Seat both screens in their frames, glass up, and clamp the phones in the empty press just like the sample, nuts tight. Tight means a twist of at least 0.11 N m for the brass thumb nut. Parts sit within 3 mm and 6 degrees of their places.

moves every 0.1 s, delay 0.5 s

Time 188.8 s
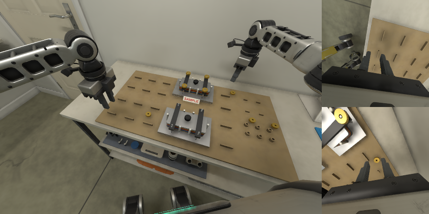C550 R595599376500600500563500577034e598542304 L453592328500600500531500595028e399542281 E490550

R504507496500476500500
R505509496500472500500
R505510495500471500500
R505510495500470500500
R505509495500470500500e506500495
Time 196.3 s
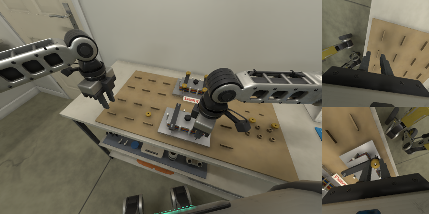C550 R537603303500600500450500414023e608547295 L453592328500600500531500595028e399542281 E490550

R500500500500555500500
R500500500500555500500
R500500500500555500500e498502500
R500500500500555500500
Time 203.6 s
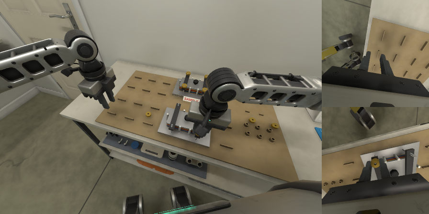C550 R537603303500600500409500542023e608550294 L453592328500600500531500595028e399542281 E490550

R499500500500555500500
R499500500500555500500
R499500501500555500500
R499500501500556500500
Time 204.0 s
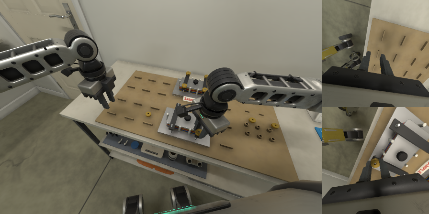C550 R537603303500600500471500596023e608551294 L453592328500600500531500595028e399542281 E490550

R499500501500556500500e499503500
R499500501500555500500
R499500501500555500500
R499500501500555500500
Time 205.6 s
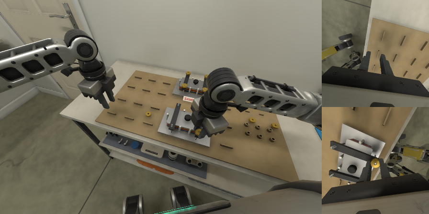C550 R536603303500600500529500404023e607561291 L453592328500600500531500595028e399541281 E490550

R500500499500456500500
R500500499500447500500
R500500500500445500500
R500500500500444500500
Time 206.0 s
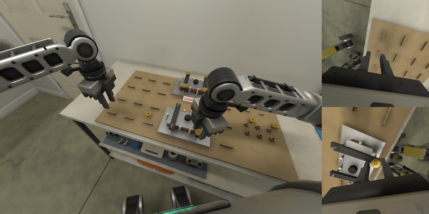C550 R536603303500600500529500404033e606561291 L453592328500600500531500595028e399541281 E490550

R500500500500444500500
R500500500500445500500
R500500500500445500500e502492502
R501500500500445500500
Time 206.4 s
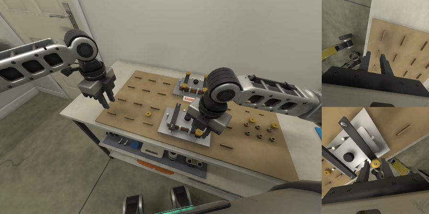C550 R536603303500600500582500442033e607559292 L453592328500600500531500595028e399541281 E490550

R501500500500445500500
R500500500500445500500
R499500500500445500500
R500500500500445500500
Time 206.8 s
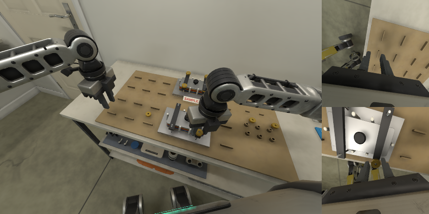C550 R536603303500600500597500523033e607557292 L453592328500600500531500595028e399541281 E490550

R500499500500444500500
R500500500500444500500
R500500500500445500500e500494502
R500500500500445500500
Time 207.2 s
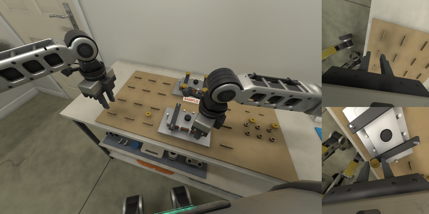C550 R537603303500600500547500588033e608554293 L453592328500600500531500595028e399542281 E490550

R500500500500445500500
R500500500500445500500
R500500500500445500500
R500499500500445500500
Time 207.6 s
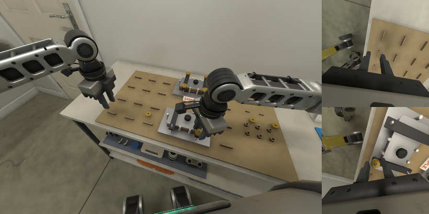C550 R536603303500600500465500594033e608553293 L453592328500600500531500595028e399542281 E490550

R500499500500445500500e501492502
R500500500500444500500
R500500500500444500500
R500500500500445500500
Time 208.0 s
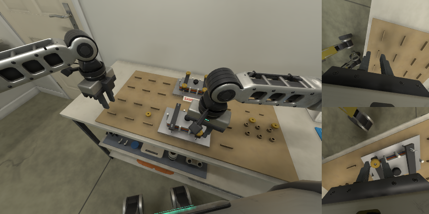C550 R536603303500600500407500536033e608551294 L453592328500600500531500595028e399542281 E490550

R500500500499449500500
R500500500499468500500
R500500500500489501481
hold
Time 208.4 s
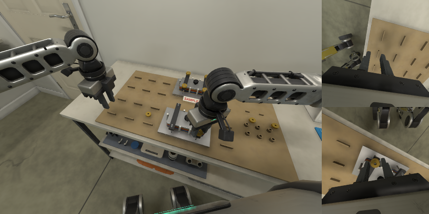C550 R536603303500600500411500454033e608548295 L453592328500600500531500595028e399542281 E490550

hold
hold
hold
hold
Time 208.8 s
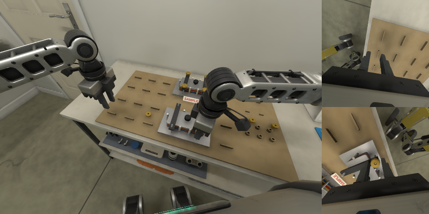C550 R536603303500600499453500412033e608547295 L453592328500600500531500595028e399542281 E490550

R500500500500524500500
R500500500500547500500
R500500500500554500500
R500500500500555499500
R500500500500555499500e499501501
R500500500500555500500
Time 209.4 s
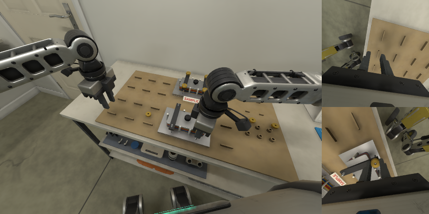C550 R536603303500600500453500412023e608547295 L453592328500600500531500595028e399542281 E490550

R500500500500556500500
R500500500500556499500
R499500500500555499500
R499500500500555500500
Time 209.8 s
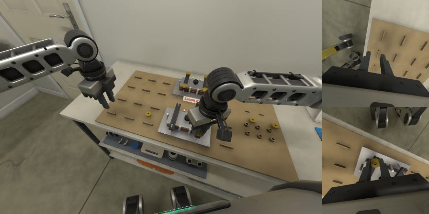C550 R536603303500600499402500480023e608549294 L453592328500600500531500595028e399542280 E490550

R499500500500555500500
R499500500500555500500
R499500500500555500500e499502500
R499500500500555500500
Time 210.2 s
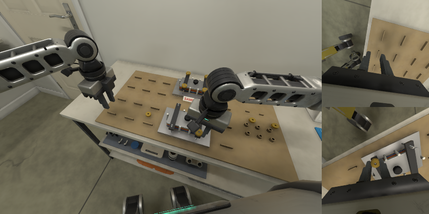C550 R537603303500600500420500560023e608550294 L453592328500600500531500595028e399542281 E490550

R499500500500555500500
R499500501500556500500
R499500501500556500500
R499500501500555500500
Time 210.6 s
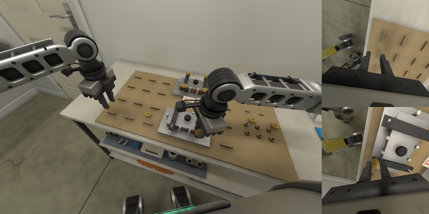C550 R537603303500600500492500600023e608553293 L453592328500600500531500595028e399542281 E490550

R499500501500555500500
R499500501500555500500e499503500
R500500501500555500500
R500500501500556500500
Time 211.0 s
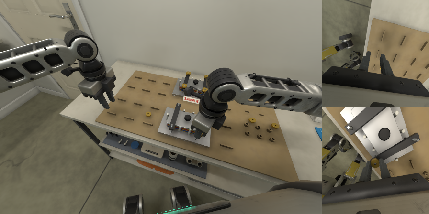C550 R537603303500600500569500572023e608555293 L453592328500600500531500595028e399542281 E490550

R500500501500556499500
R500500501500555499500
R500500501500555500500
R500500501500552500500
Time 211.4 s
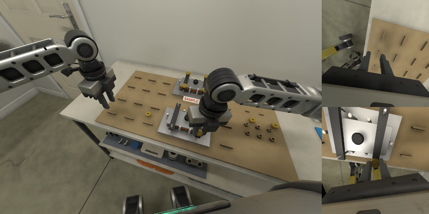C550 R537603303500600500600500496023e607557292 L453592328500600500531500595028e399541281 E490550

R500500501500532499500
R500500501500511499500
hold
hold
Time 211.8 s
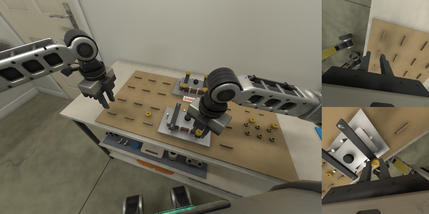C550 R536603303500600499563500423023e607560291 L453592328500600500531500595028e399541281 E490550

R500500501500499500515
R500500501500499500510
hold
hold
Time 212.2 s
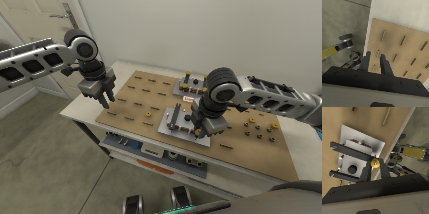C550 R536603303500600499529499404023e606562291 L453592328500600500531500595028e399541281 E490550

R500500499500500500500
hold
hold
hold
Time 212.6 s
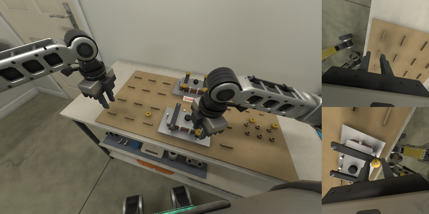C550 R536603303500600500529500404033e606562291 L453592328500600500531500595028e399541281 E490550

R501496500
R501490500e501493503
R500481500
R499476500
R500480500
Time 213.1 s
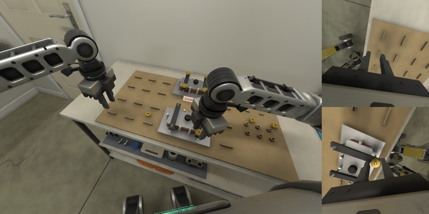C550 R536603303500600500529500404033e606562291 L453592328500600500531500595028e399541281 E490550

R500487500e500490505
R500494500e500492503
R500498500
hold
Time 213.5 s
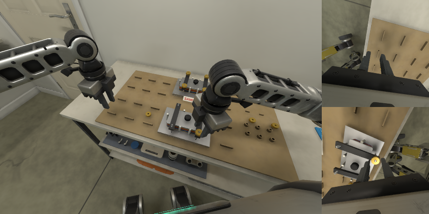C550 R537597303500600500529500404033e606559292 L453592328500600500531500595028e399541281 E490550

hold
B500500496
B500500484
B500500467
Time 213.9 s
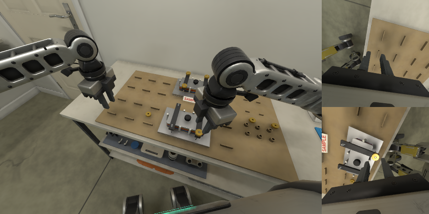C550 R536592303500600500529500404033e606556294 L453592328500600500531500595028e399542281 E490550

R501500500 L501500500 B500500452
B500500442
L501500501 B500500436
B500500436
B500500441
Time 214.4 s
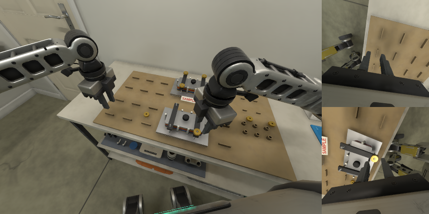C550 R537592303500600500529500404033e605556296 L453592328500600500531500595028e398542279 E490550

B500500452
B500500466
L499500499 B500500482
hold
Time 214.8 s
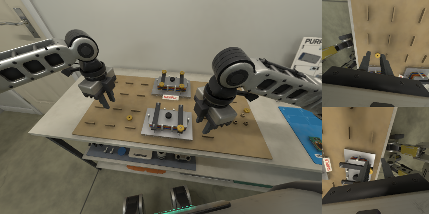C550 R537592303500600500529500404033e604556297 L453592328500600500531500595028e398542278 E490550

R499500500
L499500500
hold
hold
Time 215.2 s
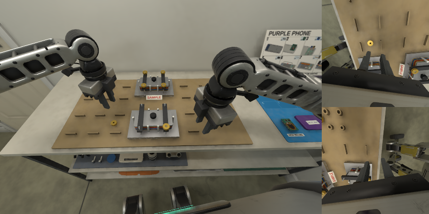C550 R537592303500600500529500404033e606556294 L453592328500600500531501595028e399542281 E490550

R501500501500499500500 L499500499
R504501505500494500500 L494500496500498500500
R509501512500487500500 L488500491500496500500
R516502522500475500500 L476500483500493500500
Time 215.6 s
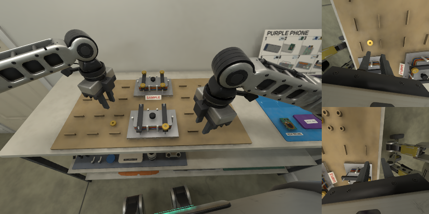C550 R536592303500600500529500404033e606556294 L453592328500600500531500595028e399542281 E490550

R523503531500464500500 L466500476500490500500
R527504536500458500500 L458500470500488500500
R528504538500456500500 L454500467500487500500
R528504538500455500500 L456500468500487500500
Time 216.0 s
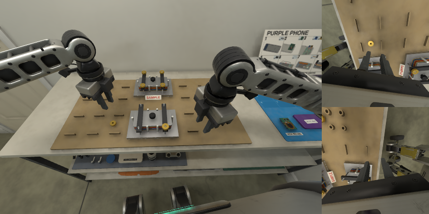C550 R538592304500600500535499406033e606556294 L451592327500600500529500596028e398542280 E490550

R528504538501454500500 L462500472500488500500
R529505539501454500500 L473500480499492500500
R529505539500455500500 L484500488499495500500
R528505538500455500500 L493501495
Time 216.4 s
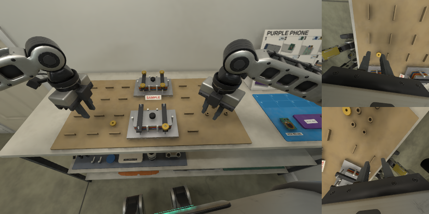C550 R548594318500600499579499439033e612552289 L435592315500600500513500599028e386542267 E490550

R528504538501455500500
R527504537501456500500 L500500500
R525504535500459500500e491497511
R519503526500469499500e492496510
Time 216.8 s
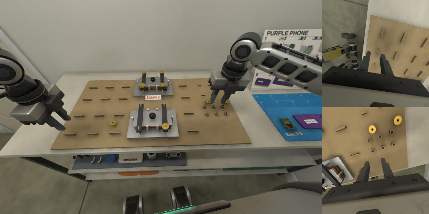C550 R561596336500600499600500503033e614550288 L420592305500600500498500600028e377540248 E490550

R512502518501479499500e494497507
R506501511501487500500
R503501505501493500500
R501500502500497500500
